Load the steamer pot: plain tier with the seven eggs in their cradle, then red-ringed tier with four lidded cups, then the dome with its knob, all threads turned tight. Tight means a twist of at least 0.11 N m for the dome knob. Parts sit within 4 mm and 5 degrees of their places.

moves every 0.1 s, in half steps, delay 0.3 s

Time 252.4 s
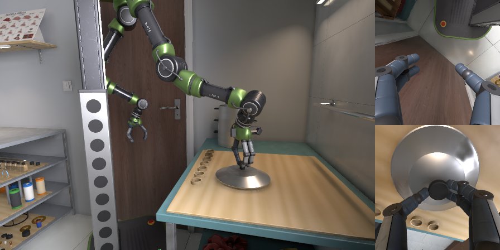C511 R551573443502600493530493405027t500478645i512523646m488522646e483483465 L417585589514599505407515467064t500541645i512460646m488460646e359476571

R499502502499622498500
R497502503499624498500
R497502503500624500500
R499502504500624500500
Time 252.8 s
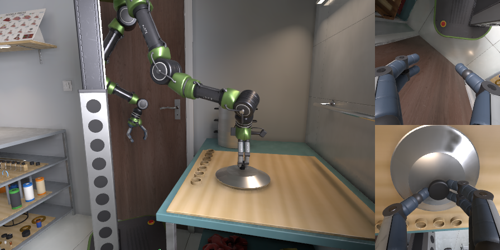C511 R551573443497600493468493406027t500478645i512523646m488522646e474487469 L417585589514599505407515467064t500541645i512460646m488460646e359476571

R501504504499622498500
R501504504499612498500
R501504502499598498500
R501504502499580498500
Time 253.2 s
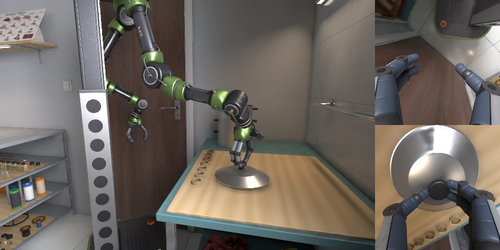C511 R551573443493600496418492443027t500478645i512523646m488522646e467490473 L417585589514599505407515467064t500541645i512460646m488460646e359476571

R500504500498564499500
R500504500498548499500
R500504500498536501500
hold
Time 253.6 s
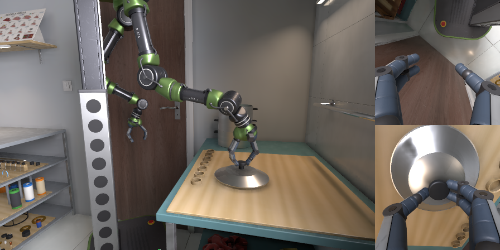C511 R551573444493600501400493503026t500479644i512523646m488522646e462491477 L417585589514599505407515467064t500541645i512460646m488460646e359476571

Rt500523490
R498504501500504500500
hold
hold
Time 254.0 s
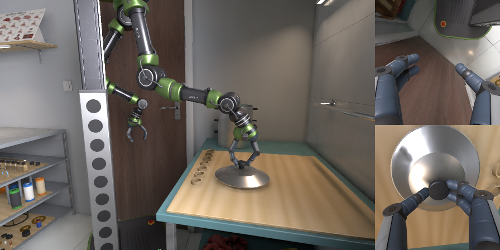C511 R552573444493600502403493522026t500479644i512523646m488522646e462491477 L417585589514599505407515467064t500541645i512460646m488460646e359476571

R497476503
R498446507498498501500
R504404522498494501500
R506376544500488500500
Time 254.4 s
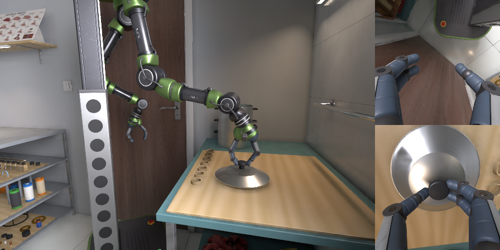C511 R552573444494600502403493523026t500479644i512523646m488522646e461491477 L417585589514599505407515467064t500541645i512460646m488460646e359476571

R511364572500480500500
R513364594500472500500
R518374611500464500500
R521382623501460502500
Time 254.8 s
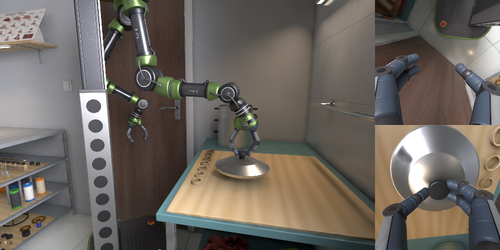C511 R552561447494600502402493521026t500479644i512523646m488522646e458492479 L417585589514599505407515467064t500541645i512460646m488460646e359476571

R521392633501458502500
R522396637501458502500
R524404643501456502500
R523410647501456502500
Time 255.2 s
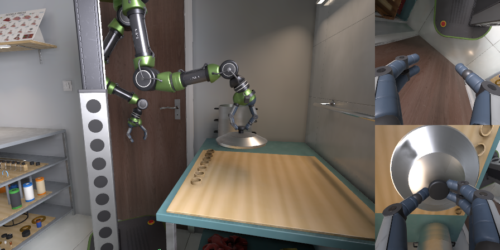C511 R555537467493600500400493499026t500479644i512523646m488522646e458492482 L417585589514599505407515467064t500541645i512460646m488460646e359476571

R524414651502456499500
R525420653502456499500
R525424655502456499500
R526430657501456502500
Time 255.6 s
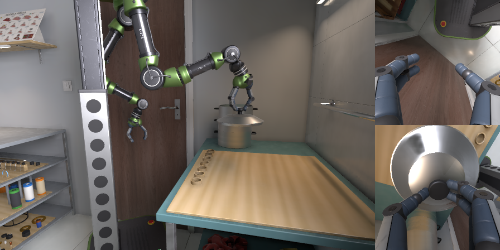C511 R559523488493600498403493477026t500479644i512523646m488522646e463491484 L417585589514599505407515467064t500541645i512460646m488460646e359476571

R526436659501458502500
R524442659502460499500
R525448661502462499500
R523456664502462499500t500523492i500478492m500480493
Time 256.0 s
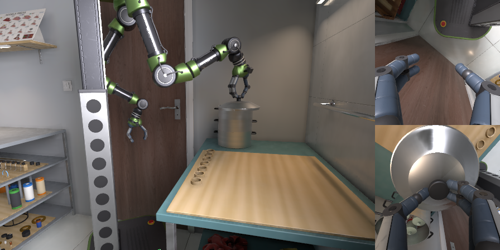C511 R563510514494600496412493454026t500479644i512523646m488522646e474488490 L417585589514599505407515467064t500541645i512460646m488460646e359476571

R526466665502464499500
R525482663502466499500
R524506649502470499500
R518528630502474499500
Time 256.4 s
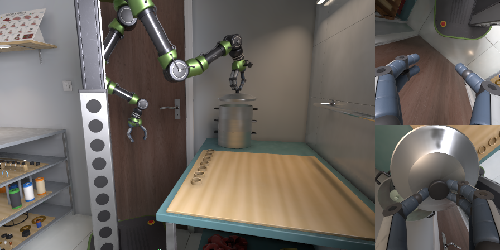C511 R569501545494600495427492432026t500478645i512523646m488521646e489479505 L417585589514599505407515467064t500541645i512460646m488460646e359476571

R511546588502482499500
R505550550
R503538518
hold
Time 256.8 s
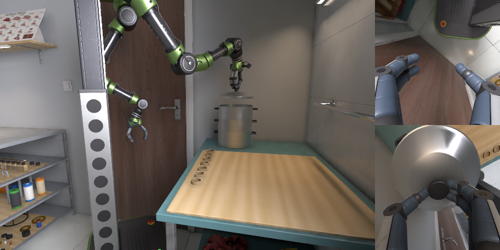C511 R573503570495600494440492420026t500478645i512523646m488521646e496471516 L417585590514599505407515467064t500541645i512460646m488460646e359476571

hold
hold
hold
hold
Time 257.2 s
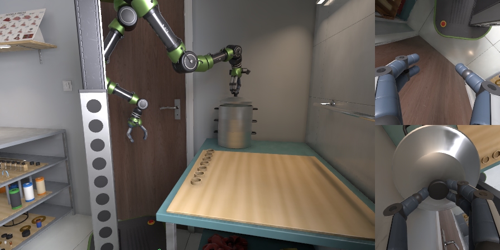C511 R574509575495600494442492419026t500478645i512523646m488521646e496471517 L417585590514599505407515467064t500541645i512460646m488460646e359476571

hold
R497496497
hold
hold
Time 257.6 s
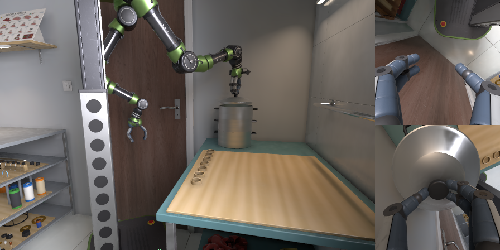C511 R574509575495600494442493419026t500478645i512523646m488521646e496471516 L417585590514599505407515467064t500541645i512460646m488460646e359476571

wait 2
R497500497
R497502495502500499500
R497506495
R498506494504500499500
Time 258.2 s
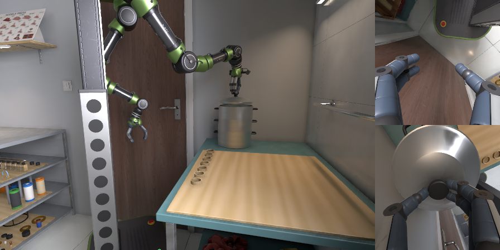C511 R574509574495600494442493419026t500478645i512523646m488521646e496472516 L417585590514599505407515467064t500541645i512460646m488460646e359476571

R497514497
R497522497
R497528497
R498526499
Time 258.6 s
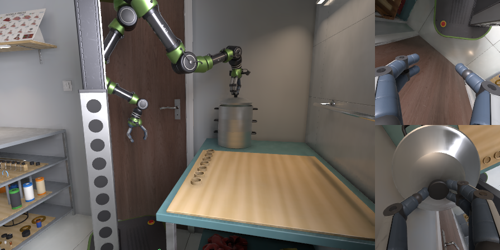C511 R574510574496600496442494419026t500478645i512523646m488521646e495472516 L417585590514599505407515467064t500541645i512460646m488460646e359476571

hold
R498506499
hold
hold
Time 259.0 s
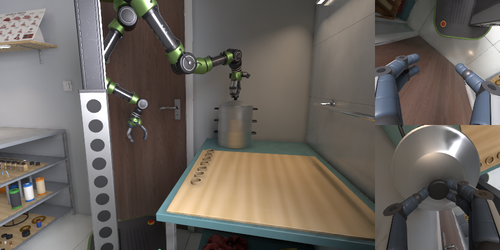C511 R574515574496600496442494419026t500478645i512523646m488521646e494473515 L417585590514599505407515467064t500541645i512460646m488460646e359476571

R498502499t500512496i500489497m500490497
R498498499t500499500i500499500m500499500
Rt500498500i500501500m500501500
Rt500498500i500503500m500503500
Rt500497500i500504500m500504500
R497496497t500492500i500508500m500508500
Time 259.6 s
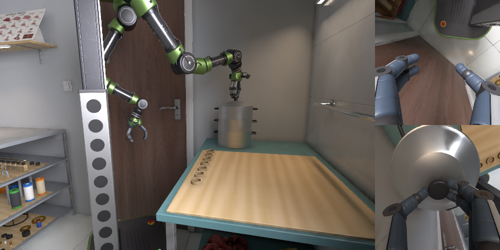C511 R574515574496600496442495419030t500476646i512524647m488522646e494473515 L417585590514599505407515467064t500541645i512460646m488460646e359476571

R492480494t500490500i500508500m500509500
R482456486t500493500i500505500
R464428473
R441410458
R420402443
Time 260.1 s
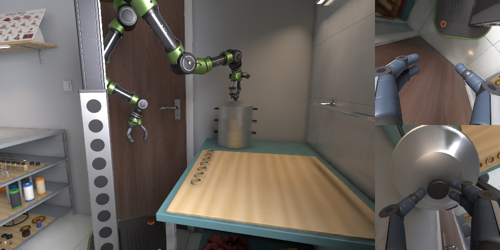C511 R573514574496600496442494419043t500469646i512531647m488529646e494473515 L417585590514599505407515467064t500541645i512460646m488460646e359476571

R408402434
R405414432
R412432437
R431460450
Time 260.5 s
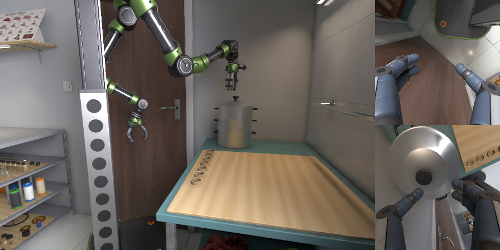C511 R565501568497600497442495419049t500466646i512533647m488533646e490477512 L417585590514599505407515467064t500541645i512460646m488460646e359476571

R449484464
R471498479
hold
hold
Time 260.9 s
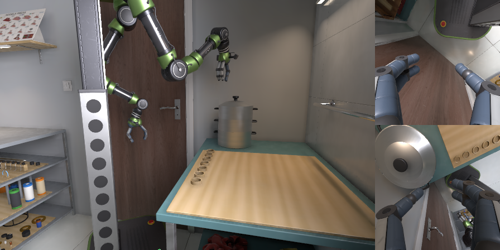C511 R549488557497600497442496419049t500466646i512533647m488533646e482483506 L417585589514599505407515467064t500541645i512460646m488460646e359476571

R498498499
hold
hold
hold
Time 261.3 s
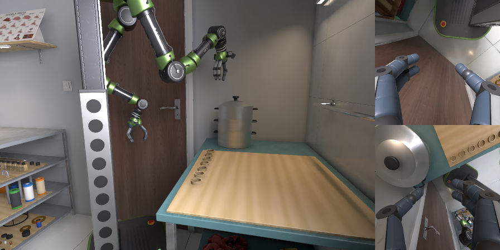C511 R547488555496600496442495419049t500466646i512533647m488533646e481483505 L417585590514599505407515467064t500541645i512460646m488460646e359476571

hold
hold
hold
hold
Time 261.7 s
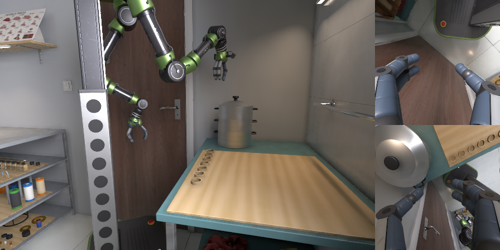C511 R547488555496600496442495419049t500466646i512533647m488533646e481483505 L417585590514599505407515467064t500541645i512460646m488460646e359476571

hold
hold
hold
hold
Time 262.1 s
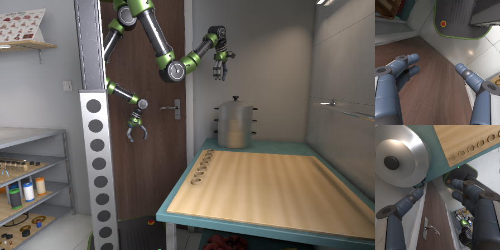C511 R547488555496600496442495419049t500466646i512533647m488533646e481483505 L417585590514599505407515467064t500541645i512460646m488460646e359476571

done
